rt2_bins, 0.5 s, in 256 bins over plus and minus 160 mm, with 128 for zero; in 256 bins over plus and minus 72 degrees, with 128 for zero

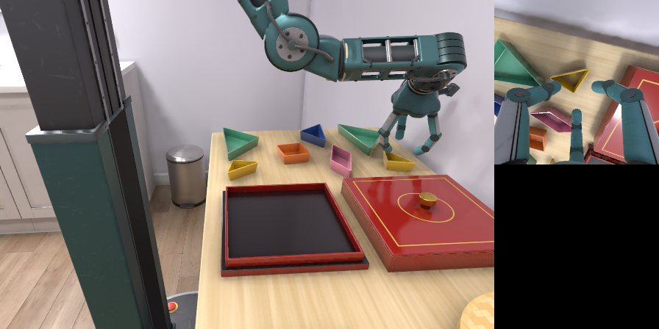R 560 44 939, 6 19 -98, -30 -93 -20, 56, tips 0 -37 153, 31 18 152, -31 18 152. Base. Camera 145 -611 1239, 6 89 -46, 100 -8 -1

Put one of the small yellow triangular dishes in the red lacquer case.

0 128 128 121 128 128 128 171 128 132 128 125 125 128 131 125 128 128 128 128
